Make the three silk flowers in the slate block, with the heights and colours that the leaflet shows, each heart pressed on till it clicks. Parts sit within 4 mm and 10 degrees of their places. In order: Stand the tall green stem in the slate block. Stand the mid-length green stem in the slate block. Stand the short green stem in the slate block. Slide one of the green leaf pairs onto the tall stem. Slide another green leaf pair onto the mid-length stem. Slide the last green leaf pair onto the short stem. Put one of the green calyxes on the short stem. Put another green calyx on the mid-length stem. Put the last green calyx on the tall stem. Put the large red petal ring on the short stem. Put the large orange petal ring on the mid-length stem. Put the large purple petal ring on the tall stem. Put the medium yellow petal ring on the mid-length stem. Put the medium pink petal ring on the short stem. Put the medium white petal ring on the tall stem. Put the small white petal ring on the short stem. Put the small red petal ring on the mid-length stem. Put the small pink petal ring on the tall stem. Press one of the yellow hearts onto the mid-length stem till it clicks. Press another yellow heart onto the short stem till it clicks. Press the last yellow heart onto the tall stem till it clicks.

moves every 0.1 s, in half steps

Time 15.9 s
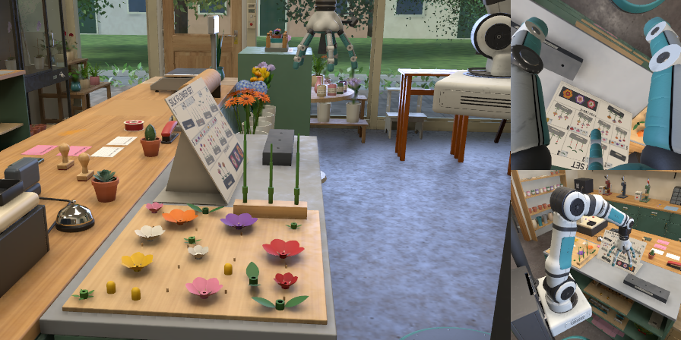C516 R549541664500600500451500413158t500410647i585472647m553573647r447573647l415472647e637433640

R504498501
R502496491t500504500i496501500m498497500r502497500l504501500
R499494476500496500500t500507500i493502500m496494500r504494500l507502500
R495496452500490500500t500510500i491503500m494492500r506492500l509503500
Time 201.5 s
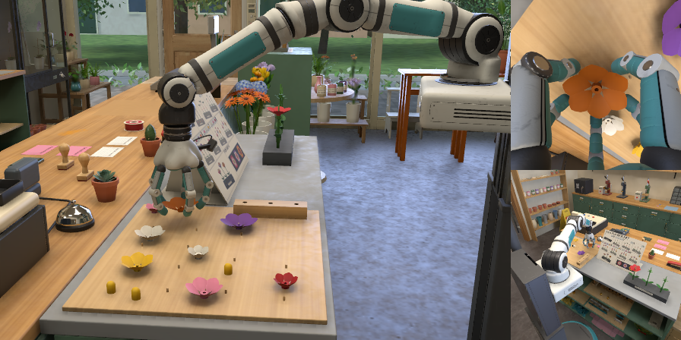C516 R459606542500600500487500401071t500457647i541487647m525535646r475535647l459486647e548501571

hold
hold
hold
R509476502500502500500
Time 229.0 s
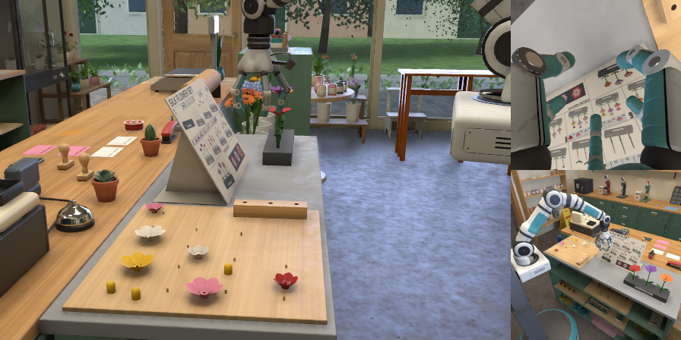C516 R502563604500600500400500503088t500448647i549484647m530542647r469542647l450484646e578452560

B488545494
B489539495
B491533495
B493526496
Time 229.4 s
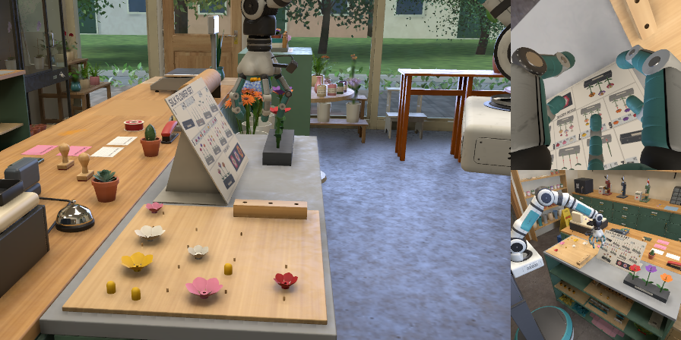C516 R502563590500600500400500505088t500448647i549484647m530542647r469542647l450484646e578452543

B496517498
B498509499
hold
hold
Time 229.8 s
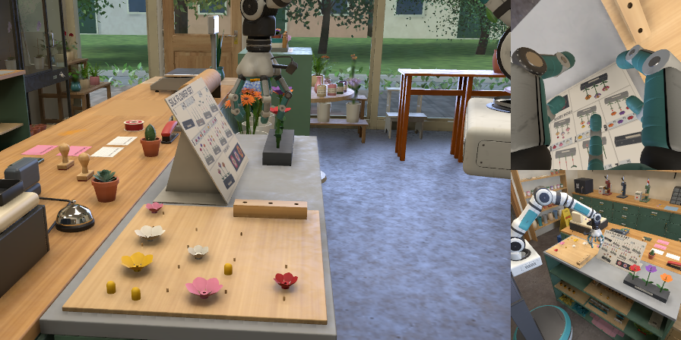C516 R502563587500600500400500505088t500448647i549484647m530542647r469542647l450484646e577452538

R503498500
hold
hold
R496498486
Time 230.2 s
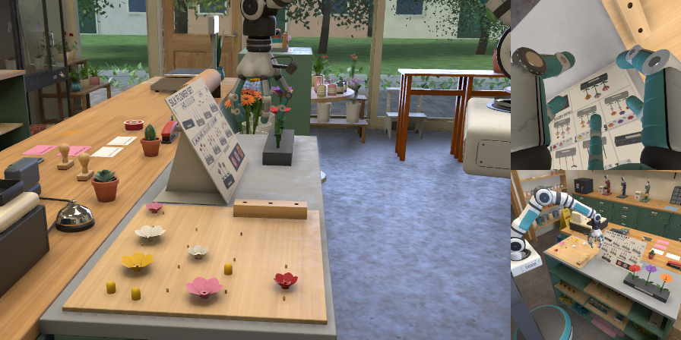C516 R502563587500600500400500505088t500448647i549484647m530542647r469542647l450484646e577452538

R486500470
R470508445500498500500
R457518423500496500500
R449528407500496500500
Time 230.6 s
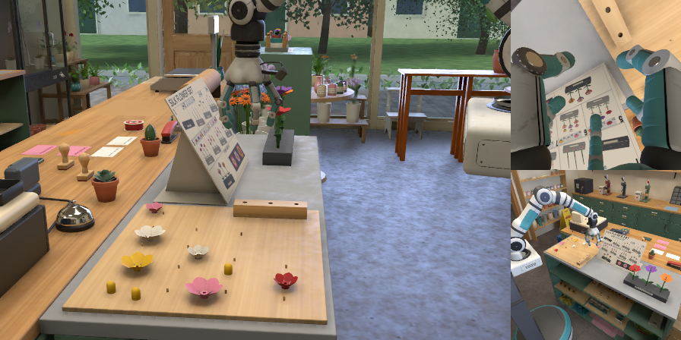C516 R494566574500600500400500503088t500448647i549484647m530542647r469542647l450484646e574453534

R444532401500496500500
R444534398499494502500
R444536398499494502500
R444536401499494502500
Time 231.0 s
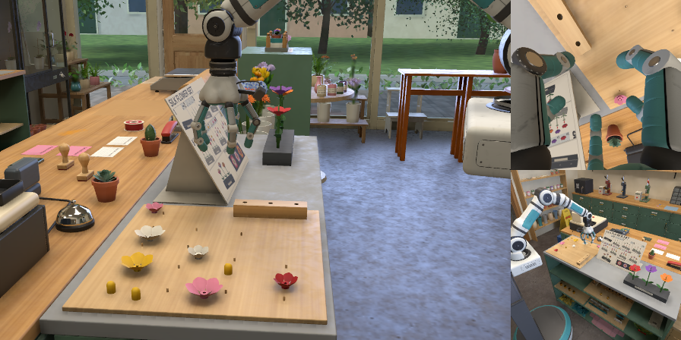C516 R481575551500600500400500500088t500448647i549484647m530542647r469542647l450484646e565457526

R444536401499492502500
R444538401499492502500
R444540401500492500500
R446540402502492501500
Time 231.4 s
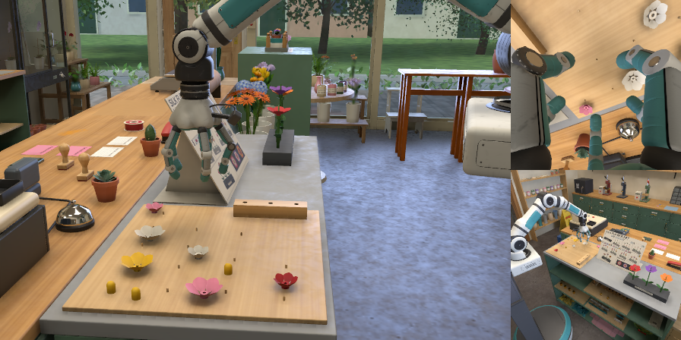C516 R468583529501600500400501494088t500448647i549484647m530542647r469542647l450484646e556466518

R446538402500494503500
R446540402499494502500
R446542402499492502500
R445542403499494502500
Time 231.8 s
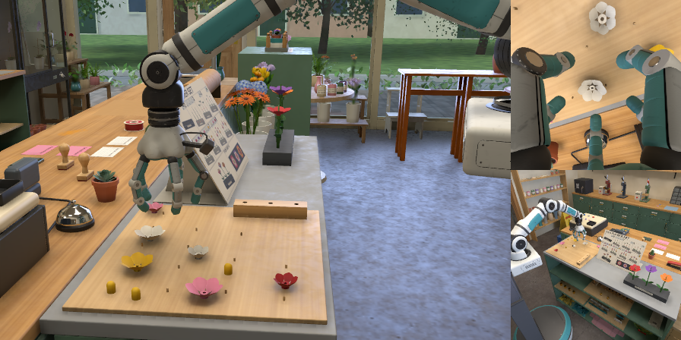C516 R456593508501600501401501488088t500448647i549484647m530542647r469542647l450484646e547479508

R446542405499496502500
R449542410499496502500
R456540421499496502500
R470532445
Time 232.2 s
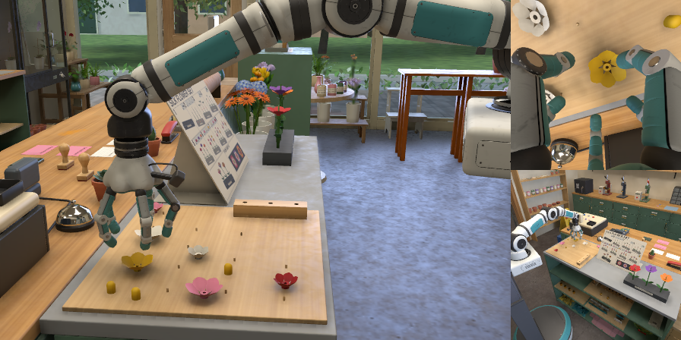C516 R445602489501600500401501486088t500448647i549484647m530542647r469542647l450484646e540500499

R485522467
R496510486
hold
R502498501499498502500
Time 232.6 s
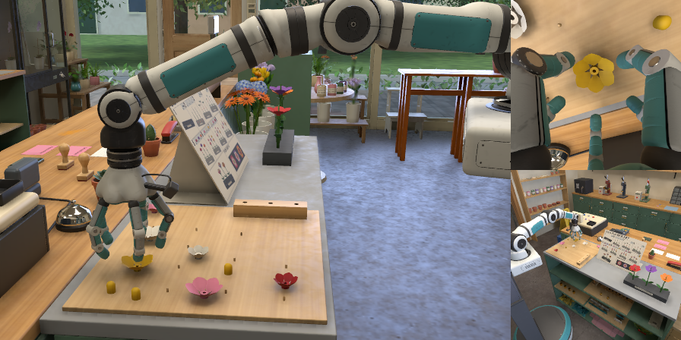C516 R443605486500600500401500486088t500448647i549484647m530542647r469542647l450484646e539507496

hold
hold
R510502500t500502500i498501500m499499500r501498500l502500500
R516508500t500506500i495502500m497496500r503496500l505501500
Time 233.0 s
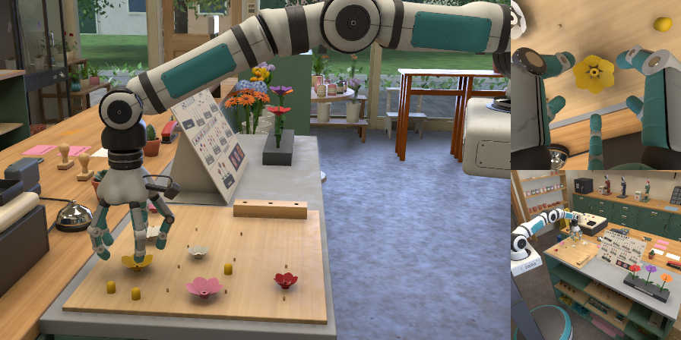C516 R444606486500600500401500485087t500449647i549484647m530542647r470541647l451484647e539506496

R517514498
R514518499t500506500i495502500m497496500r504495500l505502500
R508524499t500505500i495502500m497496500r504495500l505502500
R504528501m497496500l505502500
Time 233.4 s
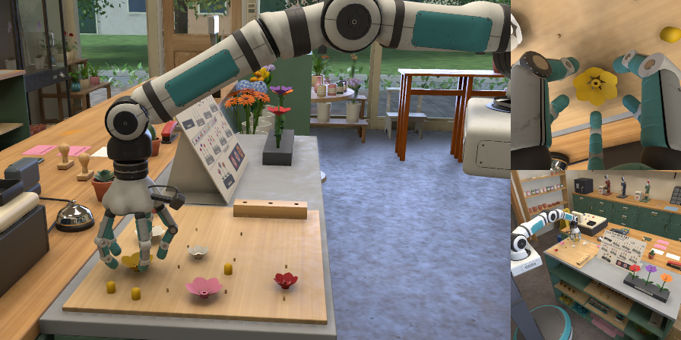C516 R446611486500600500401500485073t500456647i543486647m527537647r474536647l457486647e539506496

R504526501t500508498i489503497m494491498r507491497l510503498
R504520501t500501500i499500500m499498500r501499500l502501500
Rr499501500
R502500501
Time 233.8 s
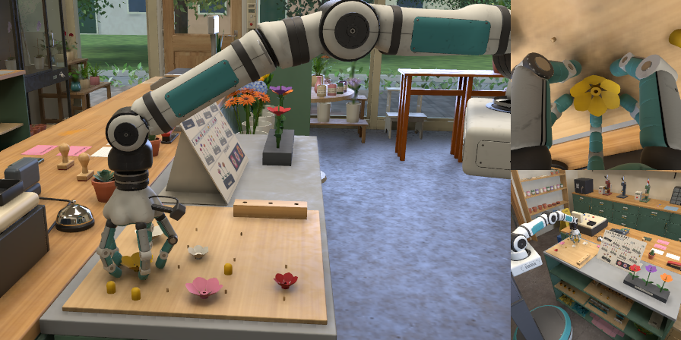C516 R446614485500600500401500485067t500458647i540487647m525533646r476533647l461487646e539509496

hold
hold
Rt500503500i498501500m499499500r501498500l501500500
R504498501t500506500i495502500m497496500r503496500l505501500
hold
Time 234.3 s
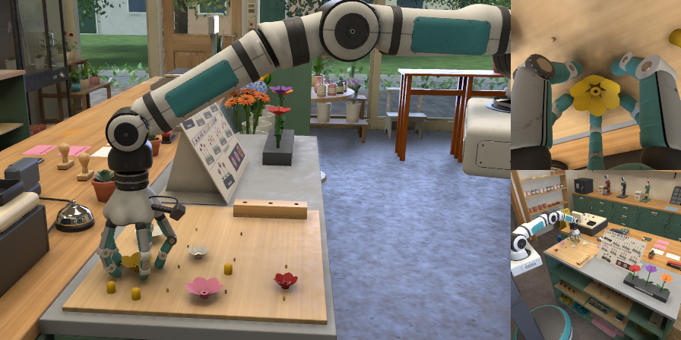C516 R446614485500600500401500485063t500462647i539488647m523532647r477532647l462488646e539509496

Rt500505500i494502500m497496500r503496500l504502500
Rt500501500i498501500m499499500r501499500l501500500
Rt500505498i493502498m496495498r504495498l505502498
Rt500505498i492502497m496495498r504494498l507502498
R504494501m496495498
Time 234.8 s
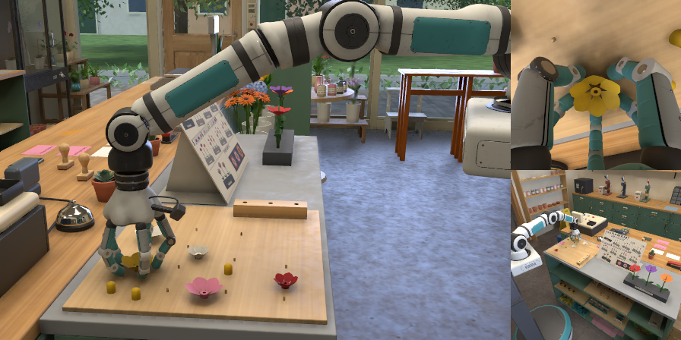C516 R446615486500600500401500485050t500468645i532490646m520527645r480527645l468489645e539509496

R503488500
R503480500t500497502i503499502m502502502r498503502l497499502
R503472500m502503502r498503502
R504468501
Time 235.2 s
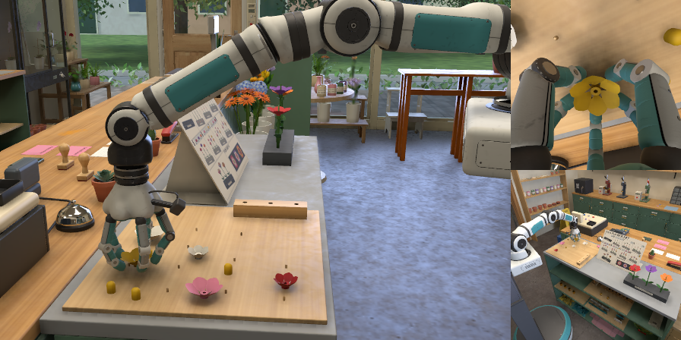C516 R446611485500600500401500485050t500467647i531490646m519527646r481527646l469490646e539506496

R504468501t500499500
R503470503
R503476503
R504484501
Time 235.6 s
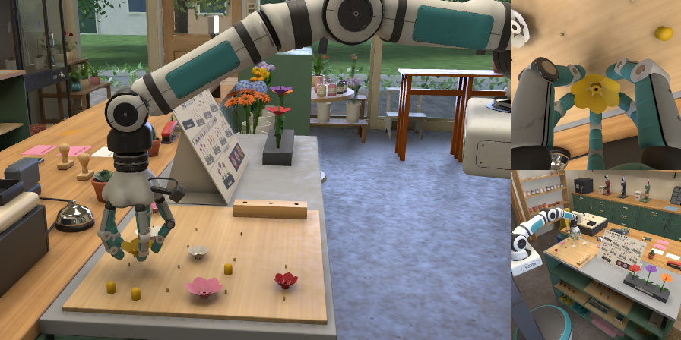C516 R446606485500600500401500485052t500466647i532489647m520527646r480527647l467489647e540502496

hold
hold
R502498501
hold
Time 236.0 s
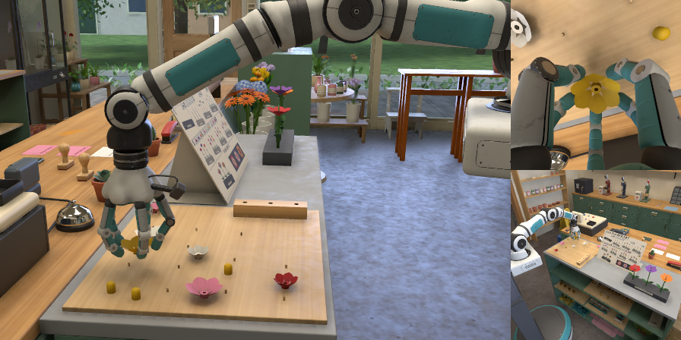C516 R446605485500600500401500485052t500466647i532489647m520527646r480527647l467489647e540502496

hold
R512488517502502501500
R522476536
R537462566500502500500
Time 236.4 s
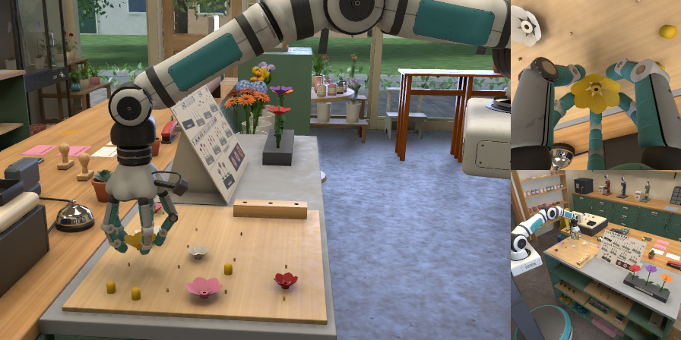C516 R448603489500600501401500486052t500466647i532489647m520528646r480527647l467489647e541497498

R548458590498504499500
R554456605500504500500
R558456609500504500500
R560456610500506500500
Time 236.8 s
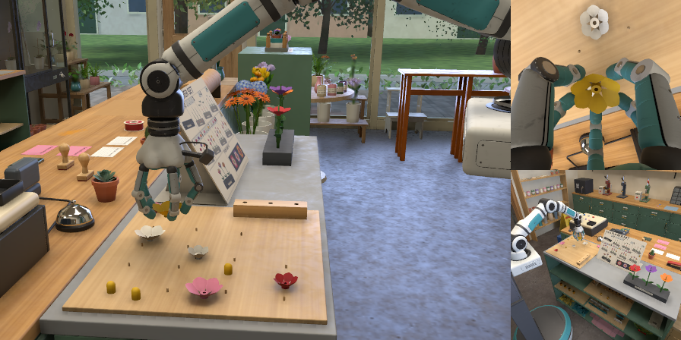C516 R459594510499600500401499489052t500466647i532489647m520528647r480527647l467489647e547479508

R558458612500506500500
R558460612501506498500
R560462613501508498500
R560462613501508498500
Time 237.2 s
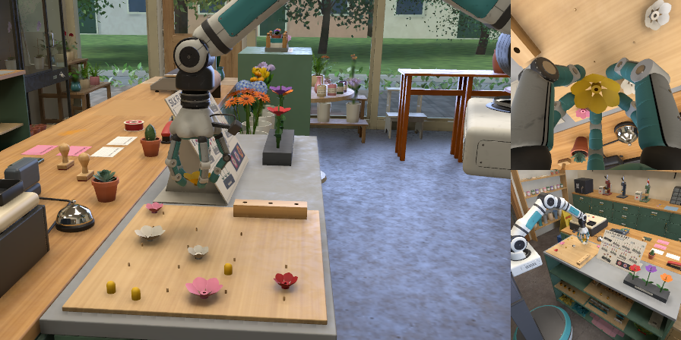C516 R471586534499600500400499494052t500466647i532489647m520528647r480527647l467489647e556467519

R558462612500508500500
R558462612500508500500
R560462613501508498500
R560462613501508498500
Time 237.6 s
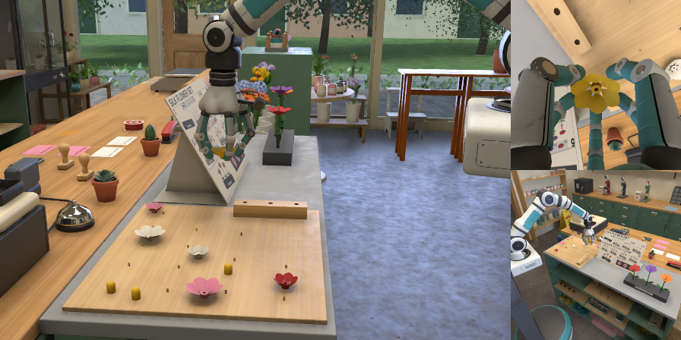C516 R484578559499600500400499500052t500466647i532489647m520528647r480527647l467489647e564459529

R558464612501510498500
R558464612500510500500
R560464613500508500500
R560464613501508498500
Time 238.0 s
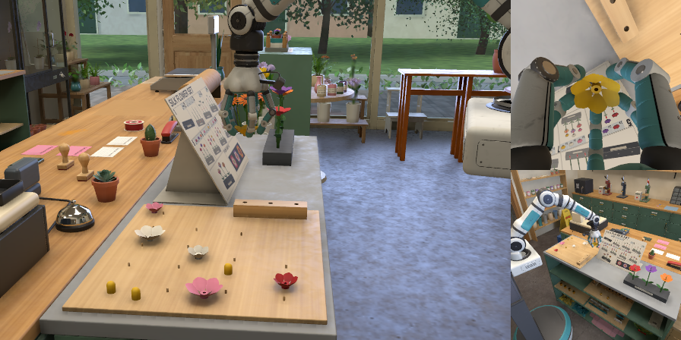C516 R496570583499600500400499506052t500466647i532489647m520528647r480527647l467489647e572456538

R560466613501508498500
R558466612500508500500
R560466610500508500500
R558466612501508498500
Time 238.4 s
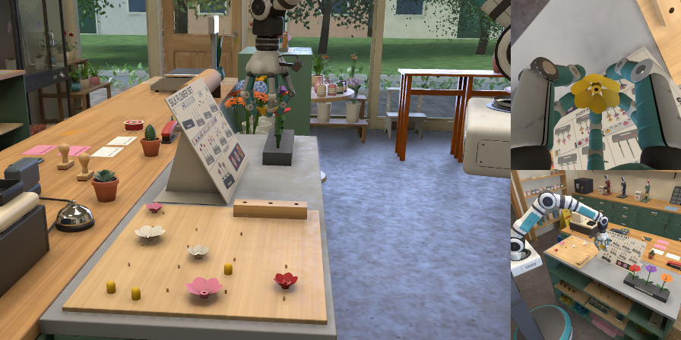C516 R507564605499600499401499512052t500466647i532489647m520528647r480527647l467489647e579456548

R560466613501508498500
R560468613501508498500
R558468612502506501500
R558470612502506501500
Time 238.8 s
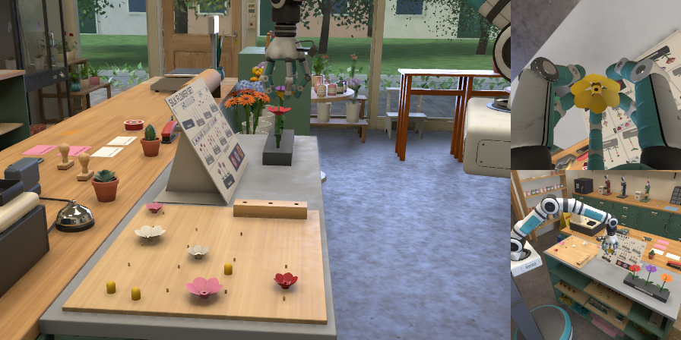C516 R521556633500600499402500518052t500466647i532489647m520528647r480527647l467489647e583461558

R560470610501506498500
R556474605501504498500
R550480594
R538490567502502501500
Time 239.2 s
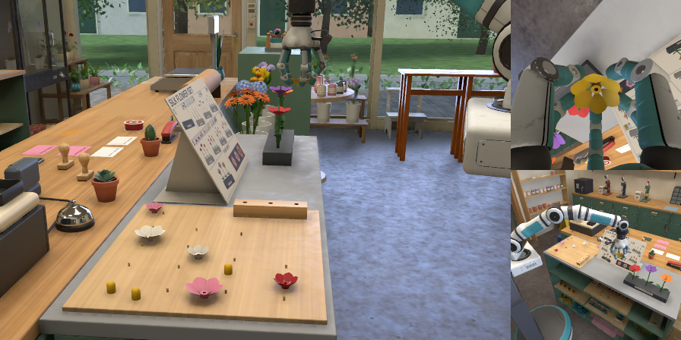C516 R533551656500600499402500521052t500466647i532489647m520528647r480527647l467489647e586473570

R524496540
R512498517
hold
hold
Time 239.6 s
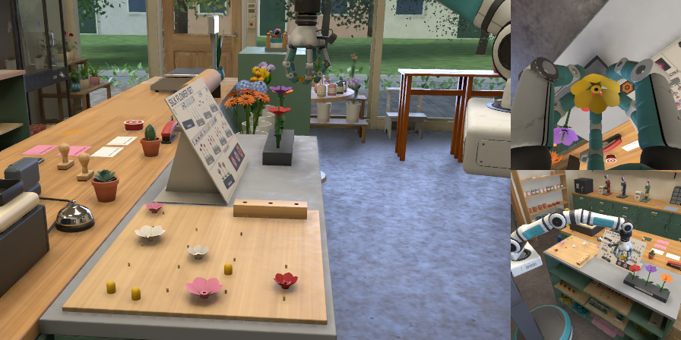C516 R536551662499600500402499521052t500466647i532489647m520528647r480527647l467489647e587477574

hold
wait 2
R499496494
R501496493
hold
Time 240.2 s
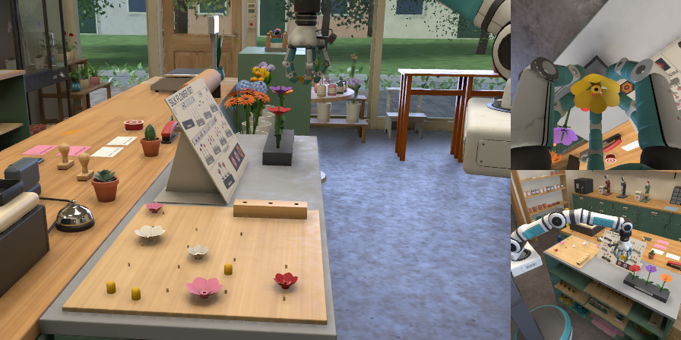C516 R536551661499600500402500521052t500466647i532489647m520528647r480527647l467489647e587477573

hold
hold
hold
B500499500
B500498500
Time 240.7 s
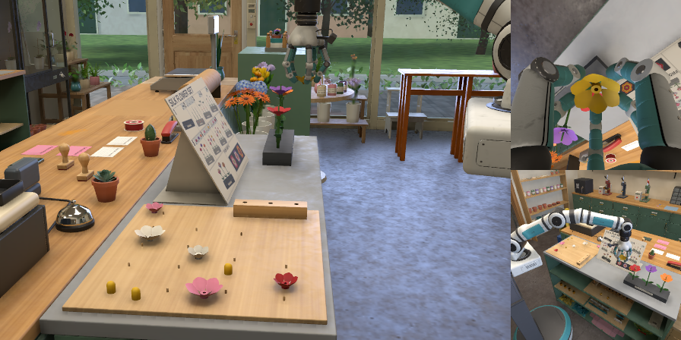C516 R536551661499600500402499521052t500466647i532489647m520528647r480527647l467489647e587476573

B501497501
B501497501
B501496501
B501495501
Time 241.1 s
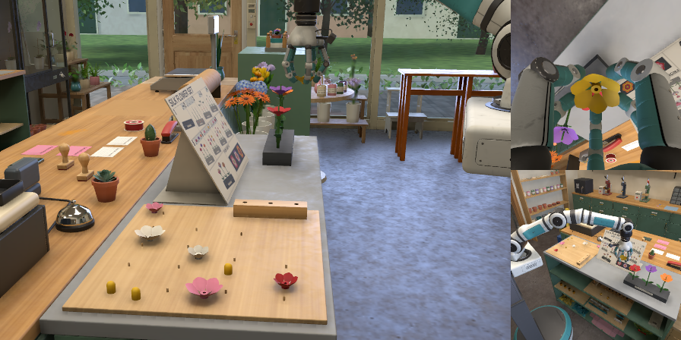C516 R536551663499600500402499521052t500466647i532489647m520528647r480527647l467489647e587476575

B501494501
B502494501
B502493501
B502492502
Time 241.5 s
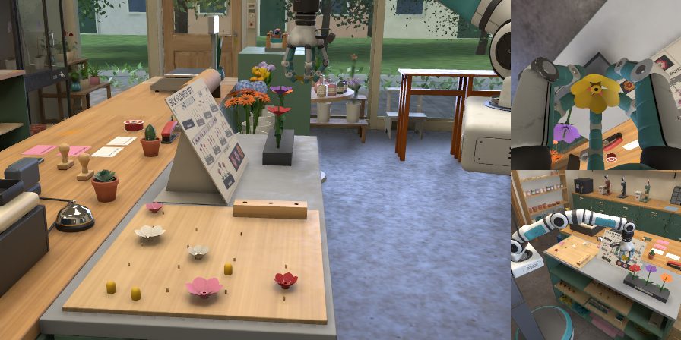C516 R535551665499600500402499521052t500466647i532489647m520528647r480527647l467489647e587476577

B502491502
B502491502
B502491502
B502490502
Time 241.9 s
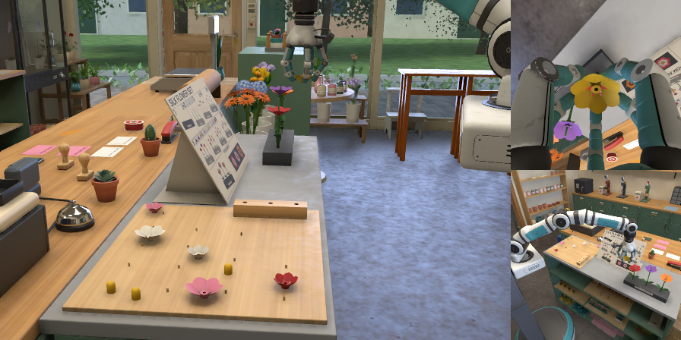C516 R535551669499600500402499520052t500466647i532489647m520528647r480527647l467489647e587476581

B502490502
B503490502
B503490502
B502489502
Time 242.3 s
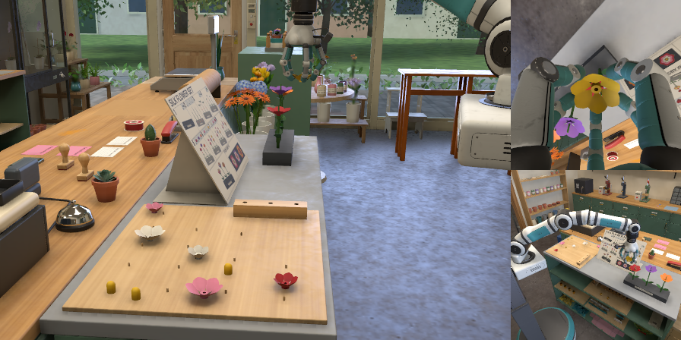C516 R534551673499600500402499520052t500466647i532489647m520528647r480527647l467489647e587476585

B502489502
B503489502
B503490502
R500498497 B502490502
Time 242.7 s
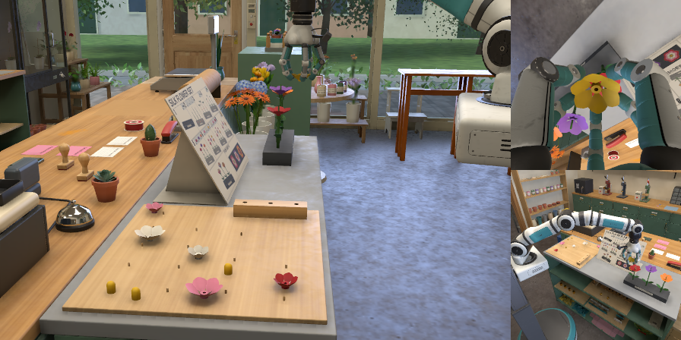C516 R534551677499600500402499519052t500466647i532489647m520528647r480527647l467489647e587476590

B502490502
B502491502
B502491502
B502491502
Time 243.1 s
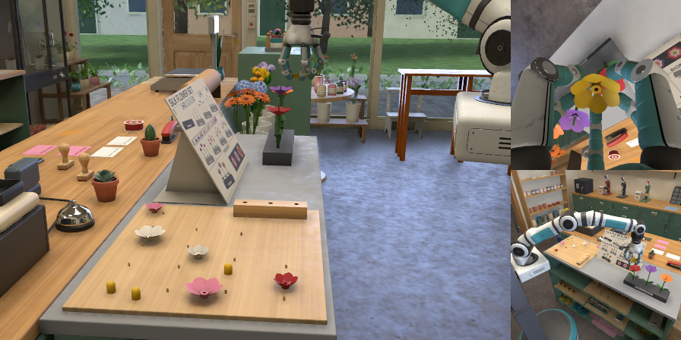C516 R533551680499600500402499518052t500466647i532489647m520528647r480527647l467489647e587476593

B502492502
B502493501
B502493501
B501494501
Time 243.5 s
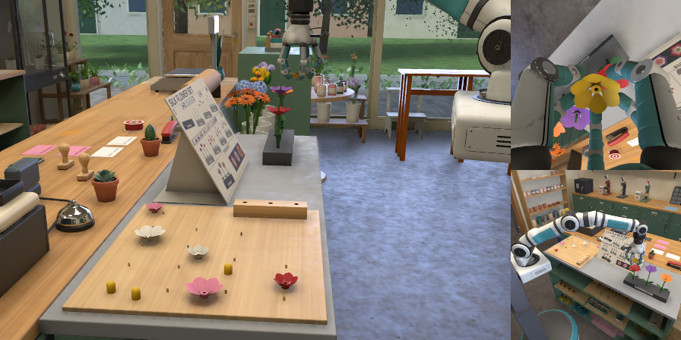C516 R533551683499600500402499518052t500466647i532489647m520528647r480527647l467489647e587476597

B501495501
B501496501
B501497501
B501497501
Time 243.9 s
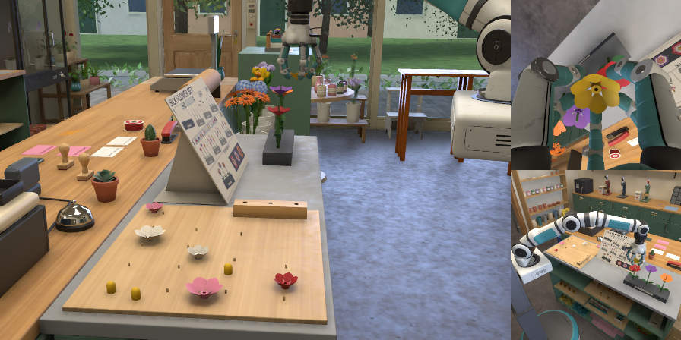C516 R533551684499600500402499518052t500466647i532489647m520528647r480527647l467489647e587476598

hold
hold
hold
B500499500
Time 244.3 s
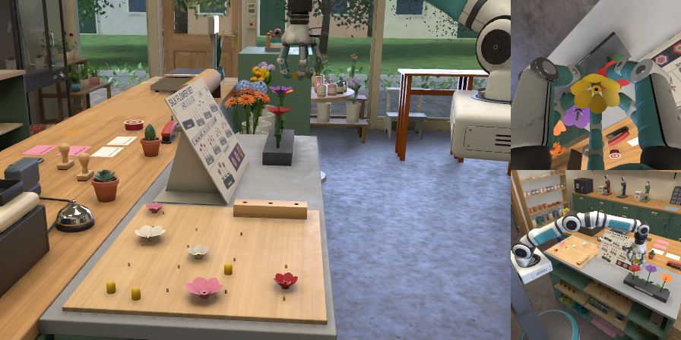C516 R533551685499600500402499518052t500466647i532489647m520528647r480527647l467489647e587476599

B500498500
B500497500
B501496501
B501495501
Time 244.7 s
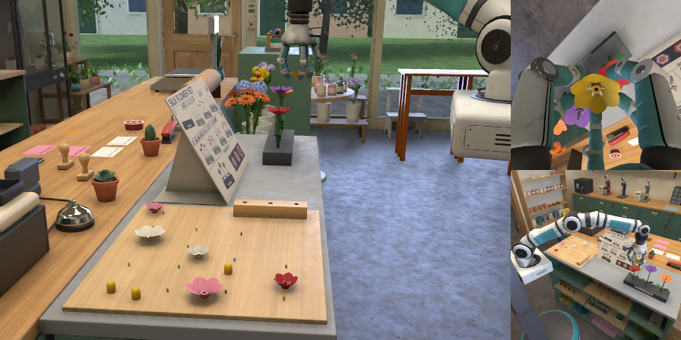C516 R533551686499600500402499517052t500466647i532489647m520528647r480527647l467489647e587476600

B501495501
B502494501
B502493502
B502492502
